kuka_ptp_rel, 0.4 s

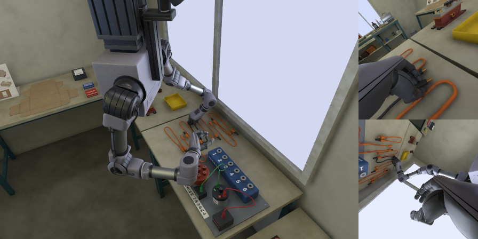R joints -19 -1 110 -96 86 5, 319 0 1169, 67 74 -10, -74 67 0, 29, tips 15 24 124, 22 69 125, 5 69 125, -11 40 66, -27 38 59. L joints -8 37 54 -138 92 8, 158 488 836, -6 14 -99, 88 48 2, 18, tips 16 -32 123, 22 -65 125, 5 -65 125, -11 -40 66, -27 -37 59. Torso joints 758. Base. Camera 416 -835 1983, -21 74 -64, 97 22 -6

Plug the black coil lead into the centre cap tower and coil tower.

R: PTP_REL {A1 -0.04, A2 0.03, A3 0.10, A4 0.01, A5 0.00, A6 0.08}
R: GRIP(29.0)
L: PTP_REL {A1 -0.08, A2 -0.03, A3 0.32, A4 -0.34, A5 0.19, A6 0.29}
L: GRIP(8.7)
L: SET_thumb({thumb_x -0.6, thumb_y -1.9, thumb_z 0.0})
L: SET_index({index_x -0.3, index_y 5.9, index_z 0.1})
L: SET_middle({middle_x 0.0, middle_y 5.8, middle_z -0.2})
